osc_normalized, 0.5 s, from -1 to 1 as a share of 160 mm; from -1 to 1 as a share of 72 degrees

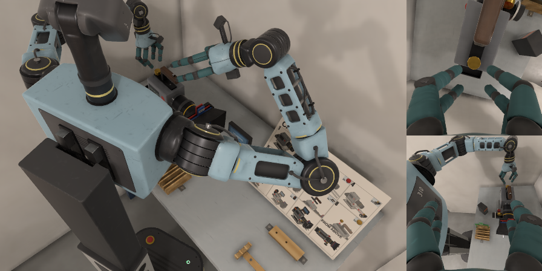R 281 -106 587, 4 84 -54, 96 -18 -22, 112, tips 19 -66 131, 19 66 131, -19 66 131, -19 -66 131. L 538 254 277, -1 -17 -99, -100 8 0, 38, tips 19 27 131, 19 -27 131, -19 -26 131, -19 26 131. Base. Camera -282 -442 1113, 54 30 -78, 49 -87 0

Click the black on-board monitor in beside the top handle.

[0.000, 0.000, 0.000, 0.000, 0.000, 0.000, -1.00, 0.000, 0.000, 0.000, 0.000, 0.000, 0.000, 0.000, 0.000, 0.000, 0.000, 0.000, 0.000, -0.002, 0.001, 0.023, 0.000, 0.000, 0.000, 0.33, 0.000, 0.000, 0.000, 0.000, 0.000, 0.000, 0.000, 0.000, 0.000, 0.000, 0.000, 0.000, 0.000, 0.000, 0.000]
